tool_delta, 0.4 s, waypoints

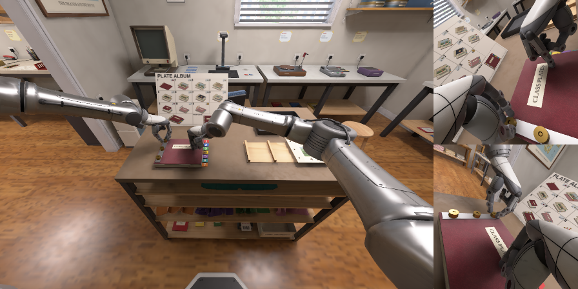R -110 474 498, -18 98 0, -63 -12 77, 0, tips 22 48 87, 18 53 135, 7 47 80, -11 44 72. L -260 462 558, -1 100 0, -70 -1 -71, 11, tips 16 -34 134, 26 -62 135, 6 -62 137, -11 -45 63. Base. Head 0 42. Camera 517, 0 67 74, 100 0 0

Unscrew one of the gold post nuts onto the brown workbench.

R498500509501500500500t500500500i497514503m499500499r500500500 L501501502501501441489t500491497i499505497m499508496r500499497 B500500500 E501500
